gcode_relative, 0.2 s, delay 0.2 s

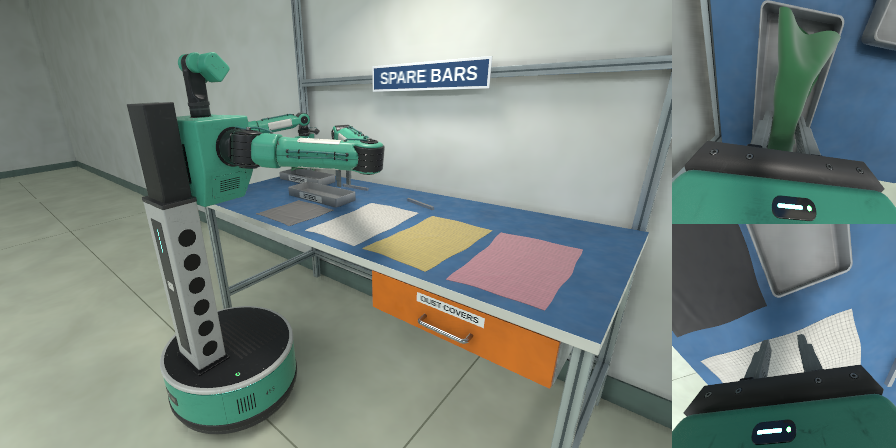R 517 -270 927, -1 1 -100, 98 -19 -1, 40. L 792 263 946, 6 0 -100, -100 2 -6, 32. Base. Camera -617 -1319 1332, 67 65 -36, 68 -73 -5

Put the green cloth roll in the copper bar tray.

T1 G91 G1 X0.0 Y0.3 Z0.1
T2 G91 G1 X12.6 Y5.8 Z-13.5 A-0.3 B-1.6 C0.0 S22.7
